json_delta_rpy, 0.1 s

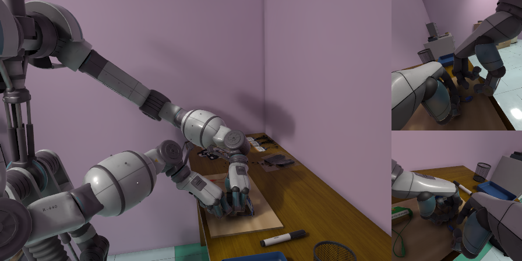R 586 -73 24, 18 33 -93, 75 -65 -9, 4, tips 24 41 133, 26 76 135, 8 54 93. L 634 -66 9, -25 -24 -94, -28 95 -16, 0, tips 24 -48 133, 28 -65 136, 9 -56 79. Base. Camera 606 -849 535, -8 96 -28, 99 6 -8

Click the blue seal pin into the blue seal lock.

{"left": {"index": {"index_x": 0.1, "index_y": 0.0, "index_z": 1.0}}}
